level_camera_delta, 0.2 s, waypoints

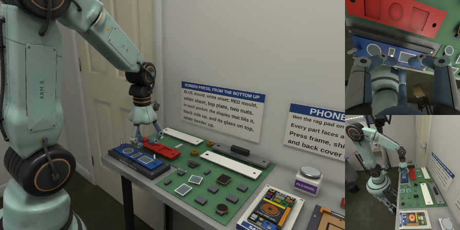R -100 357 706, 0 100 1, 55 1 -84, 28, tips 0 -22 132, 19 11 133, -19 11 133. Base. Camera 422, 0 33 94, 100 0 0

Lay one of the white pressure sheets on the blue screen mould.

R559487497499460500546t500477512i523513513m477513513
